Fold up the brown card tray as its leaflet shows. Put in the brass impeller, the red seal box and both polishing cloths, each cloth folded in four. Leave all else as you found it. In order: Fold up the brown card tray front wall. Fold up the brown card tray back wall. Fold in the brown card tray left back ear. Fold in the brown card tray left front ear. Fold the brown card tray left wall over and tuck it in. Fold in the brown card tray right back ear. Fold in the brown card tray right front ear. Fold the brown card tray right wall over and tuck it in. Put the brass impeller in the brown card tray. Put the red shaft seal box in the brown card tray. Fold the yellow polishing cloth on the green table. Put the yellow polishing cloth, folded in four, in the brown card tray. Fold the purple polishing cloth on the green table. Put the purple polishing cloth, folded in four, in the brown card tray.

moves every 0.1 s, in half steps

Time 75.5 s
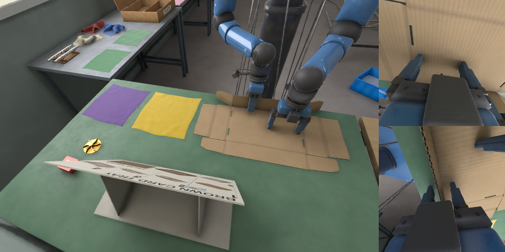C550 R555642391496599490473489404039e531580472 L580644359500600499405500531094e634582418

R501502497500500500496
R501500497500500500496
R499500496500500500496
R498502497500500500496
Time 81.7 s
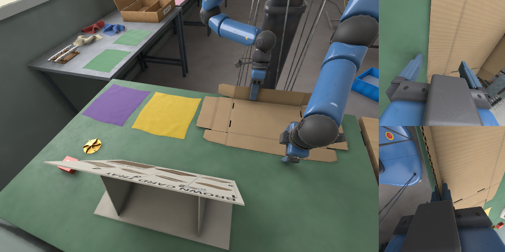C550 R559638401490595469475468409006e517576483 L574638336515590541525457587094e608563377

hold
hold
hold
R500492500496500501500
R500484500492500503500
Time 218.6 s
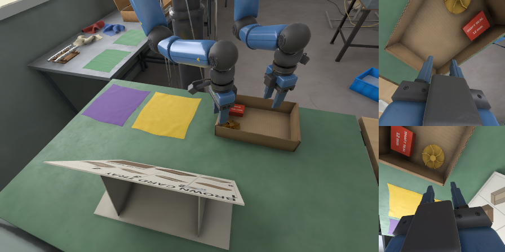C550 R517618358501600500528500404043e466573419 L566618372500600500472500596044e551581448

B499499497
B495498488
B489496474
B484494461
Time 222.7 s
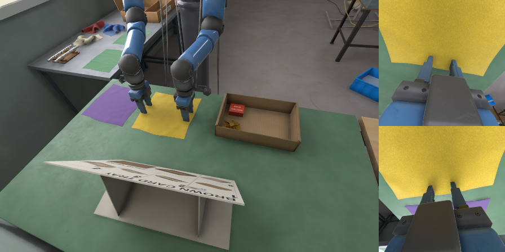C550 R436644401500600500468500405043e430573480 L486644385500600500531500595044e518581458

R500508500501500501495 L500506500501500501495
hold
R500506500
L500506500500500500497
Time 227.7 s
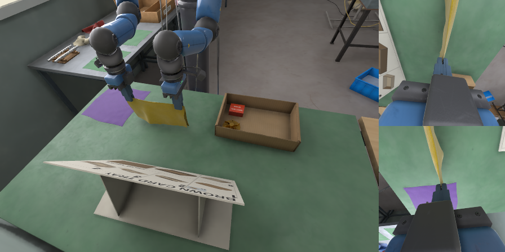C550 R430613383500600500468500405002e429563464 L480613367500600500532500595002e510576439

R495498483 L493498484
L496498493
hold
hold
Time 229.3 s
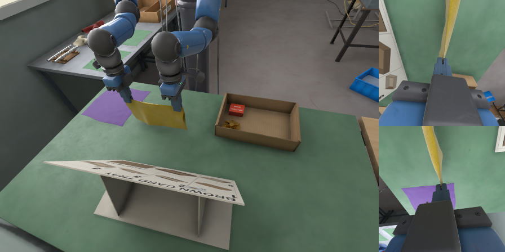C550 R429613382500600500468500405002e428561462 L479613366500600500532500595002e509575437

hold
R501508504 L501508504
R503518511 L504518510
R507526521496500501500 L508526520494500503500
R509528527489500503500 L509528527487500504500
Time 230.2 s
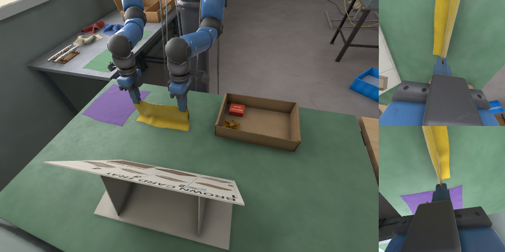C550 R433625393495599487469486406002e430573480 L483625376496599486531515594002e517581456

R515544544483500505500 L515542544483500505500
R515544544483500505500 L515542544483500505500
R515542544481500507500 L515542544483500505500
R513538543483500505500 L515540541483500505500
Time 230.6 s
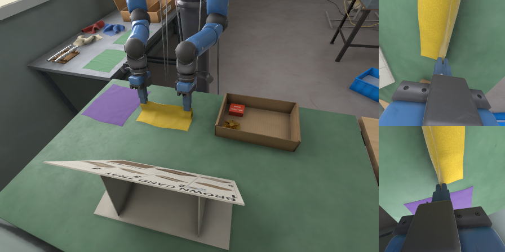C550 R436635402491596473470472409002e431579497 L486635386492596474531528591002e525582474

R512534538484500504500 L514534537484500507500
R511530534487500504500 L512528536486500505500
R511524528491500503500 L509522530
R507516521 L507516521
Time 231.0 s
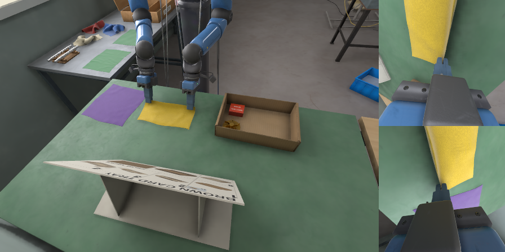C550 R438641410488593464470463412002e430581509 L488641394489593464529537588002e531580485

R505508511 L505510511
hold
R500500500
hold
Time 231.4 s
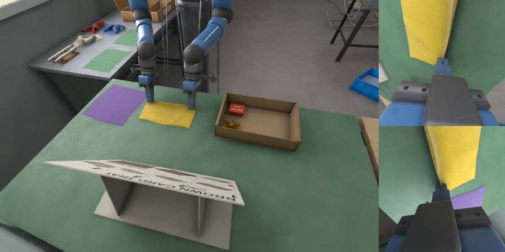C550 R439642411488593464470463412002e430581510 L489642395489593465529537588002e532579487

hold
R500498500500500500517 L500496500500500500518
R499496501500500500527 L500496500500500500528
R501494507 L501494504
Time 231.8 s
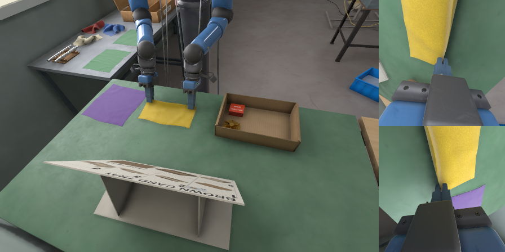C550 R439642412489593464470463412012e430581510 L489642395489593465529537588004e532579487

R504494513500500500535 L503494511500500500538
R508490520504500499500 L507490521503500500500
R509484527509500497510 L511484528507500499519
R511474528513500496500 L509474530514500495500
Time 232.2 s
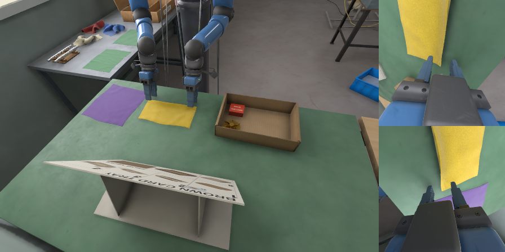C550 R441639417490594468470467411044e429582513 L491639400489594468530533590044e533579490

R509466527520500495500 L508464526520500492500
R507456519526500492500 L507456519526500492500
R504454510527500491500 L505454511527500491500
R501470504519500493500 L503470506519500493500
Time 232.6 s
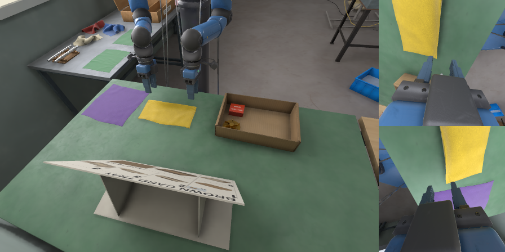C550 R442630420495599485469484406044e430581508 L492630404495599485531515594044e531580485

hold
hold
hold
hold
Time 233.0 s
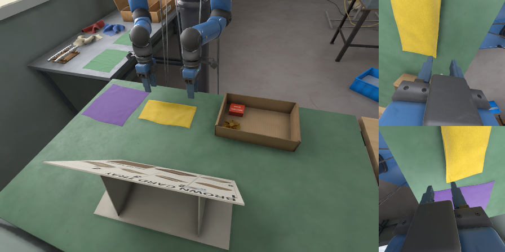C550 R442629420496599487469486406044e430581506 L492629404496599487531514594044e530580483

hold
L499500499
hold
hold
hold
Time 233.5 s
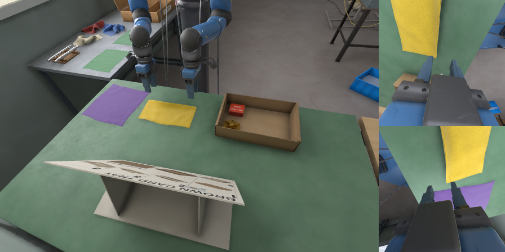C550 R442630420496599487469486406044e430581506 L492630404496599487531514594044e530580483

R497498506501506499500 L489496494500506500500
R494496508501514499500 L475496488503514500500
R491494511501520499500 L462494484503520500500
R488492514503526497500 L454492481503526500500
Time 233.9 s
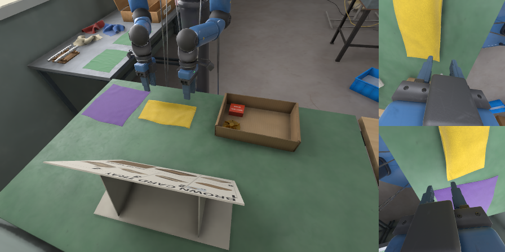C550 R441629422495599488460487409044e430581507 L487629402495599489540513591044e528581478

R487492515503530497500 L444490479504532499500
R487492515503532497500 L438492482504534499500
R487490513503534497500 L435490482504534499500
R488490511504536496500 L435490485504534499500
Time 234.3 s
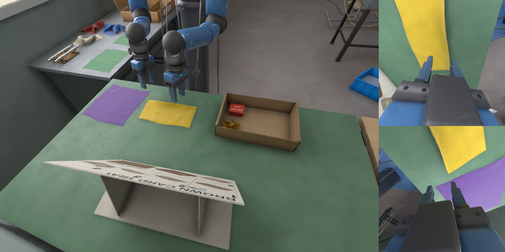C550 R438627425495599491439490421044e429581508 L474627398494600493561509578044e522582467

R490490507503534494500 L434490486504534499500
R489490505501534496500 L435490488504534499500
R489492503503534497500 L435490490504534499500
R489492503503534497500 L436490495504536499500
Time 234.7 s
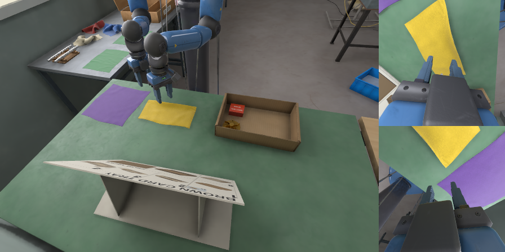C550 R436625426496600494420494440044e429581508 L460625395494600498580506560044e513581457

R489490500501534496500 L436490498504536499500
R487490496500534494500 L436490497503534497500
R486490494500534494500 L438490499503534497500
R485490493500534497500 L439490500503534497500
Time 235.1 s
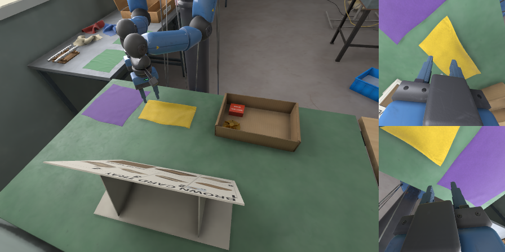C550 R433623425499600496407497463044e429581506 L446623394496600502593503537044e503578449

R486490491500532497500 L445490503503530497500
R487492493500528497500 L452490505501528499500
R489494494500522497500 L463492505501522499500
R492496494500516497500 L473494504501516499500
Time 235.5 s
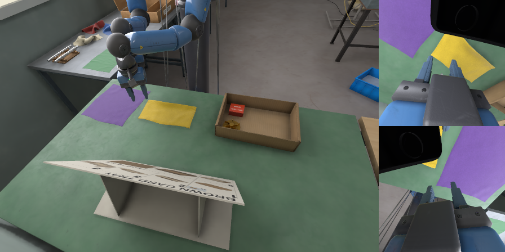C550 R430621424500600496401499484044e428580504 L435621395499600504599500516044e495574444

L484496501500508500500
R499498499500502500500
hold
L501500501500500500500
hold
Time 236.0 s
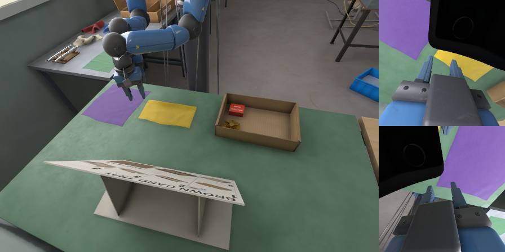C550 R429621423501600496401500487044e428580503 L433621395499600504599500513044e494573444

L500500500
B500502499
B500508494
B499517488
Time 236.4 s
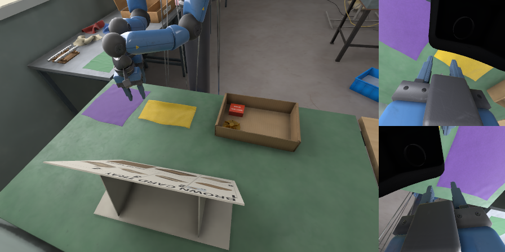C550 R429621423501600496401500488044e429580503 L433621395500600504599500511044e494573443

B498526482
B498534477
B498541472
B498546468
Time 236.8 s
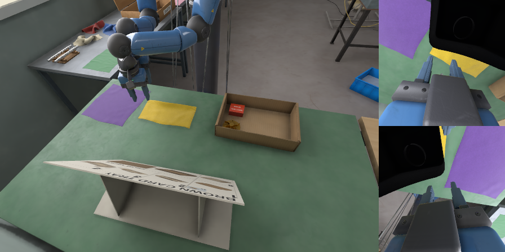C550 R438621420500600496400500496044e441580501 L439621392500600504600500504044e502573436

B498551464
R500500500 B499554461
B499556460
B498557460
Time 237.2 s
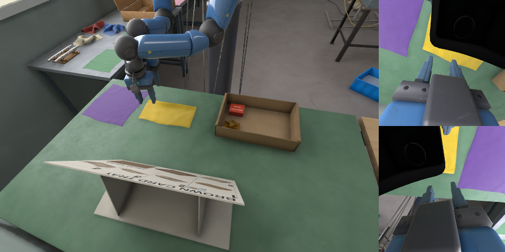C550 R448621415500600496400500508044e461580495 L446621387500600504600500492044e514573424

B498556461
B498554462
B498550464
B498546468
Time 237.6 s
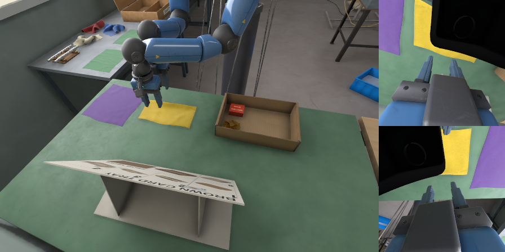C550 R459621409499600496402500519044e481580487 L453621381501600504598500481044e525573410

B499540472
B499533477
B499524482
B499516488
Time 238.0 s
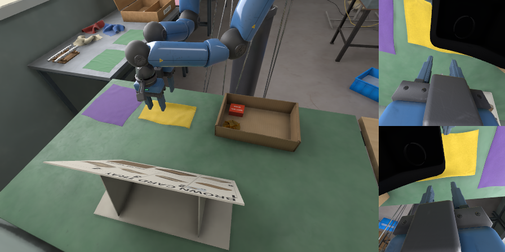C550 R464621405499600496403500526044e492580480 L457621377501600505597500474044e531573401

B499508494
hold
hold
hold
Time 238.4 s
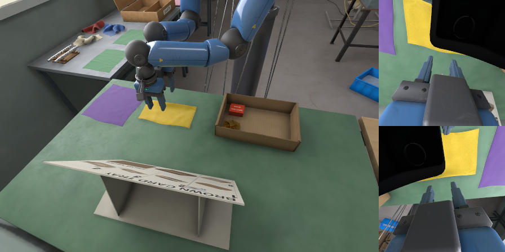C550 R464621405499600496403500526044e494580480 L457621378501600504597500474044e531573399

hold
hold
hold
hold
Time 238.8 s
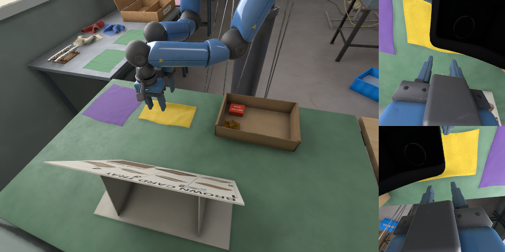C550 R464621405499600496403500526044e494580480 L457621377501600504597500474044e531573399

hold
R503528499 L504528511
R504556495 L508556517497500501500
R504566495503500499500 L509568515
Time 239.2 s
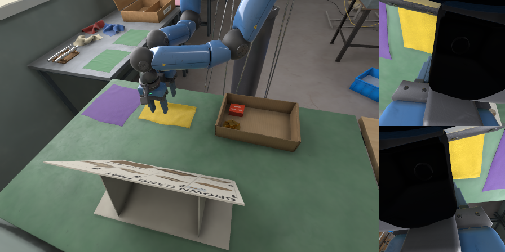C550 R465629404499600496403500526044e494580480 L458629380501600503596500474044e533574401

R503566497 L507566509
R502566496 L504568506
R501564498 L503564503
R500538500 L501538503497500501500
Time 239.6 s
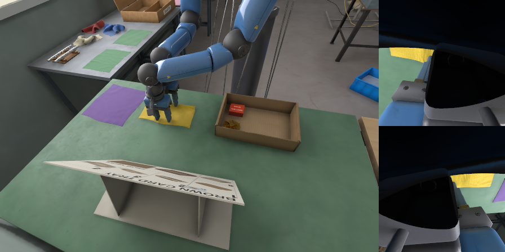C550 R465642404499600497403500526044e494580480 L459643381501600503597500474044e534575401

R499512502
hold
hold
hold
hold
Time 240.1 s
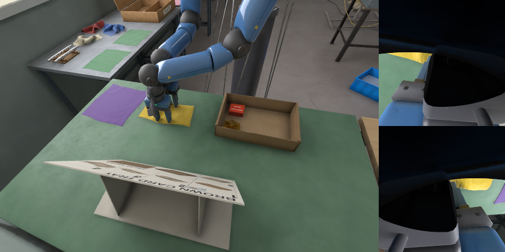C550 R465643404499600497403500526044e494580480 L459643381501600502597500474044e535575402

R500502500 L500502500
R500504500 L500506500
R500506500 L500506500
R500506500 L502508501
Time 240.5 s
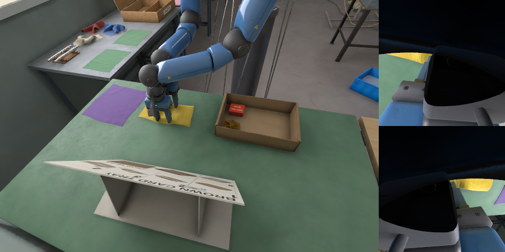C550 R465644404499600497403500526044e494580480 L458644381500600502597500474044e534575402

R500508500500502500495 L500508500500500500495
L500506500
hold
R500508500501498498504
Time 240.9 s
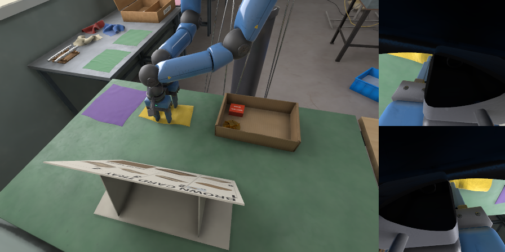C550 R465644404499600497404500527037e494580480 L458644381500600502597500474040e534575402

R502508501501498498506
R502508501501500498490 L502508501503500499496
R502506501
R502506501501500498509 L501506498
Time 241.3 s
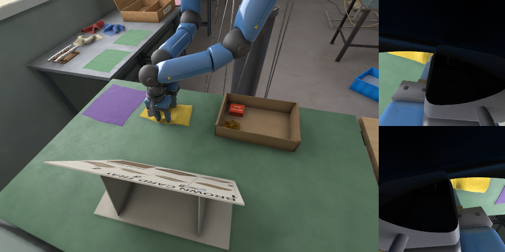C550 R465644404499600497404500527028e494580480 L458644381501600503597500474036e534575401

hold
hold
hold
hold
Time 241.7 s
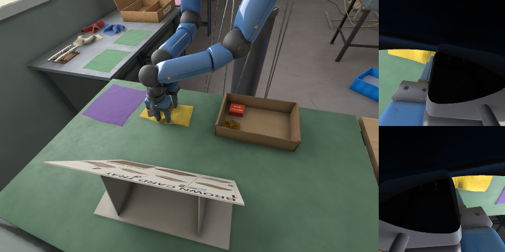C550 R465644404499600497404500526037e494580480 L458644381501600503597500474036e534575401

hold
R499508502
R499508502502500501495 L500506500500500500495
hold
R499506502501500498500
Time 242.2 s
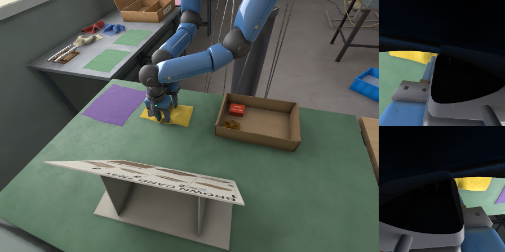C550 R465644404499600497404500526037e494580480 L459644381500600503597500474031e534575401

L500506500500500500497
R499508502501500498504
hold
hold
R500506500
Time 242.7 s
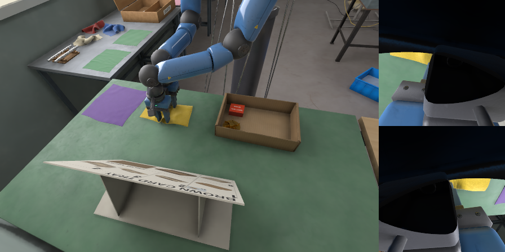C550 R465644404499600497404500527030e494580480 L458644381500600502597500474028e534575401

R500506500500500500495 L500506500500502500495
hold
R502506501501500498497 L502506501501500498497
hold
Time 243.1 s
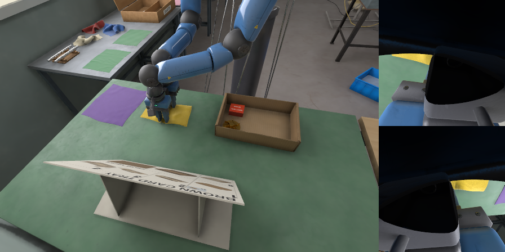C550 R465644404499600497404500527023e494580480 L458643381501600502596500473021e534575401

L501508498500500500500
hold
R501508503500500500495 L503506499500500500495
hold
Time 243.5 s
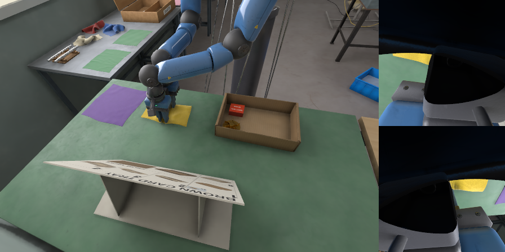C550 R465644404499600497404500527018e494580480 L459643381500600502596500474016e534575401

R500508500503500499497 L500506500
hold
L500508500
L500508500500500500497
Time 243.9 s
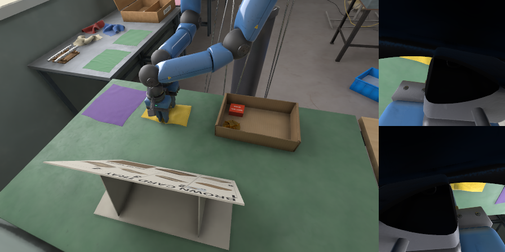C550 R465644404499600497404500527016e494580479 L459644381500600502596500474016e534575401

L500506500500500500509
hold
R499506502500500500495 L500508500501500498495
hold
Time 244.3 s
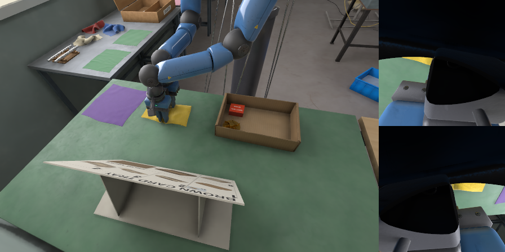C550 R465644404499600497404500527016e494580480 L458644381501600502596500474016e534575401

R500508500500500500495
L501506498
R500508500501498498496
L500508500500500500496
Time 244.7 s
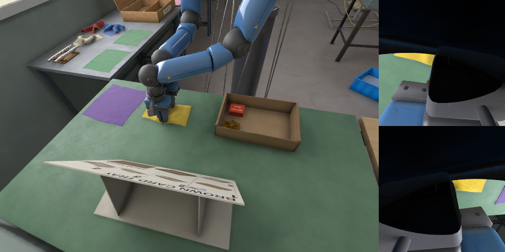C550 R465644404499600497404500526011e494580480 L459643381501600502596500474012e534575401

R499508502
hold
R500508500500500500497
R499506502500500500504 L500506500
